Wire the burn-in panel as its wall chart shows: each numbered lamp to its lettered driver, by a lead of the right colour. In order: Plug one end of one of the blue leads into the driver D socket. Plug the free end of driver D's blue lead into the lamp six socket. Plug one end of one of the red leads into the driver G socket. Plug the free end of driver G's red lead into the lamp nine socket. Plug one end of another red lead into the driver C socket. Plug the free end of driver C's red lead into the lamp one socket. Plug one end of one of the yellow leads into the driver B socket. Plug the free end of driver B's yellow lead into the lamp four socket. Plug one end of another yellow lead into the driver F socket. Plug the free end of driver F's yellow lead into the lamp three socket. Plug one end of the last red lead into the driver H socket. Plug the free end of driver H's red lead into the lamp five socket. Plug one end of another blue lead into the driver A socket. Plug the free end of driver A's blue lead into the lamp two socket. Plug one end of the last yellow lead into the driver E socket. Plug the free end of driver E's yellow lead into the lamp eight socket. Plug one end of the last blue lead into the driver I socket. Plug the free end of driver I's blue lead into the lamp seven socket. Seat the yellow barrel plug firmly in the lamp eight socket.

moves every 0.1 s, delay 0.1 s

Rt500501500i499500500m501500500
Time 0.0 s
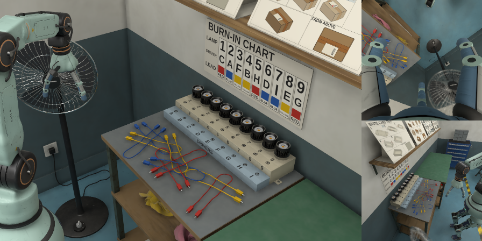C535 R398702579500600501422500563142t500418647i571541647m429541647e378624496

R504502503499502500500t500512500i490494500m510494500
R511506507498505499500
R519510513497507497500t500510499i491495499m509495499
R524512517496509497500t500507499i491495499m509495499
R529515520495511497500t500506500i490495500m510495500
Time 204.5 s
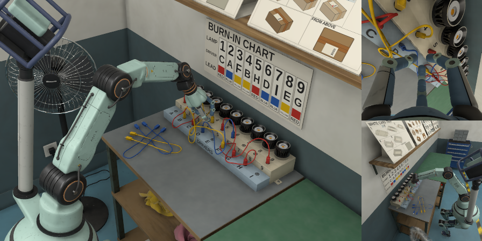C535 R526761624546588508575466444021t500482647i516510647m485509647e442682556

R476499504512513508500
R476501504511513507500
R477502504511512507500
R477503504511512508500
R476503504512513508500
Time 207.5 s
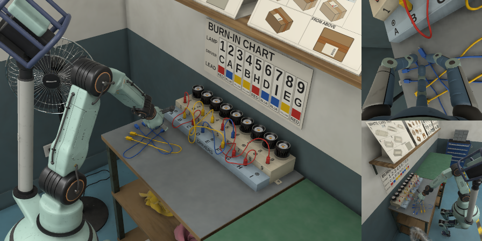C535 R477781636525578557476562426021t500482647i516510647m485509647e429672547

R503519515502504504500
R503517511502503502500
R502515507502502501500
R501511504
R500507502
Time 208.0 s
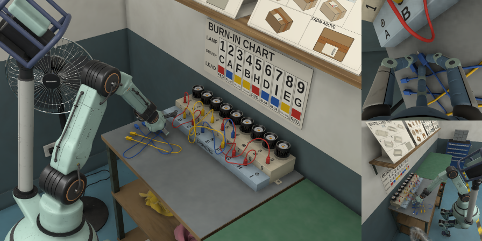C535 R479790641524578558470563428019t500482647i515508646m485508646e434677554

R500505500
Rm499502501
Rt500505500i497501501m503500501
hold
Rt500505500i499502501m501502501
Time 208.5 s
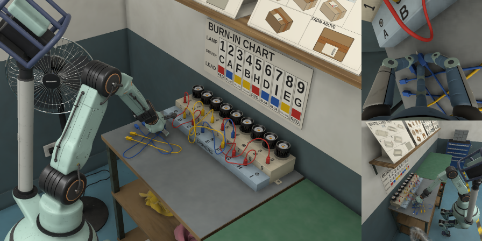C535 R479791641525577558470563429014t500485647i514505646m487505646e434677555

Rt500505500i502504501m499504501
Rt500505500
Rt500503498i495500499m505500499
Rt500509494i486494493m514494493
Rt500515490i478490487m522489486
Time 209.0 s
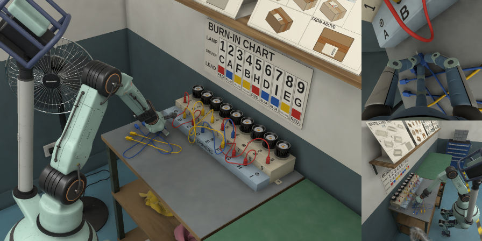C535 R479791641525577558470563429010t500489646i514505645m488505645e434678555

Rt500516490i477489485m523489484
Rm523490485
Rt500514493i477491486
Rt500513493
Ri476491485m523492485
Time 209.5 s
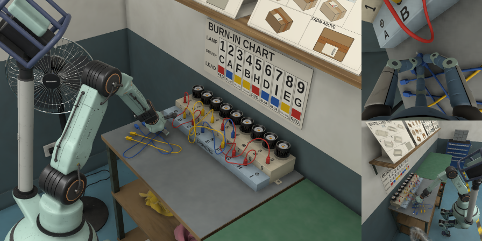C535 R479790642525577559470564429006t500492644i513504645m489503645e434677555

R499502500499499500500
R499499500499497500500
R499496500499495501500
R499493500498493501500t500510494i475492485
R499491499497491500500
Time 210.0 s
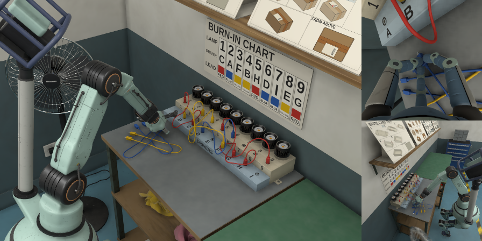C535 R478789642521578559475562426005t500494643i513504645m489503645e434677553

R499489498496489500500
R498486496496487500500t500508496i475492484m524492485
R496481494496485500500i474492483m524492484
R494476492495483501500
R491473490495482501500m525492484
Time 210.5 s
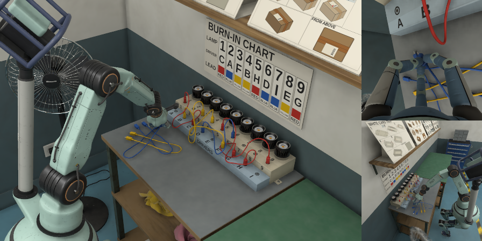C535 R476779639506583556496556417005t500495643i513504645m489504645e433674548

R490472489495482500500
R489471488495482500500t500507496i473493483
R488470488495481500500
R489469489495481501500m525493483
R489469489495482500500i474493483m526493483
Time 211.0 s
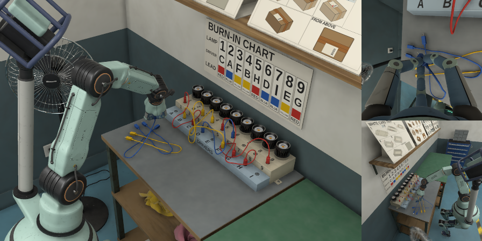C535 R470764632488588547525548416005t500495643i513504645m489504645e429670542

R489470490496483496500t500506497i474494484
R489469491498483492500
R489469491499484491500
R490468491499484490500i473494483
R491468492499485489500t500505497
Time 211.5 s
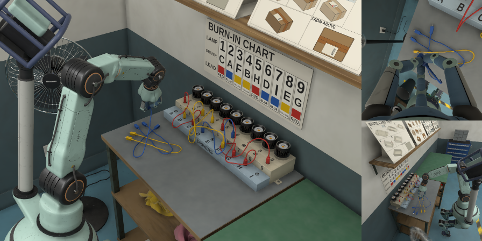C535 R464747626488591539555539426005t500495643i513505645m489504645e422666534

R492467493499485489500
R493467494499484489500m525494484
R494467495499484489500t500504498
R494468495499485490500m526494483
R495466495499485490500
